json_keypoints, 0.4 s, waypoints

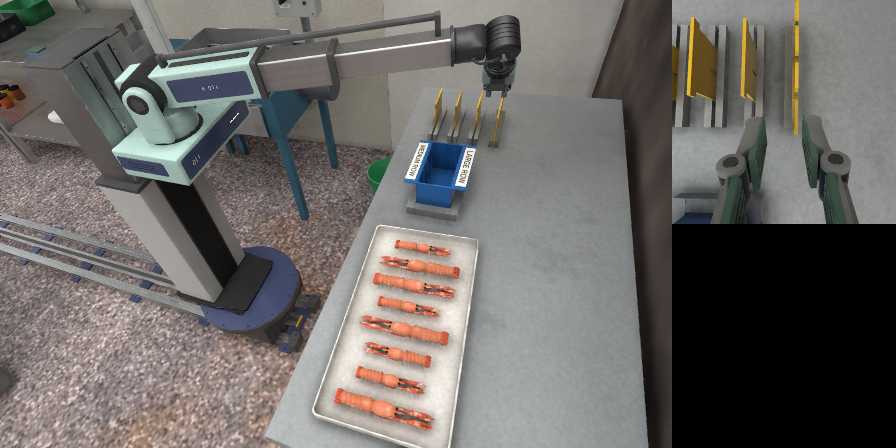R 876 319 191, -1 55 -84, 100 5 2, 26. Base. Camera 929 -712 799, -35 59 -73, 92 37 -15
{"arm": {"points": [877.5, 253.1, 291.4, 853.4, 317.8, 190.6, 899.1, 319.9, 191.5]}, "base": [0.0, 0.0, 0.000]}

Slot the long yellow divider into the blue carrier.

{"arm": {"points": [883.0, 291.2, 268.1, 859.2, 359.1, 169.4, 904.9, 359.8, 169.5]}}
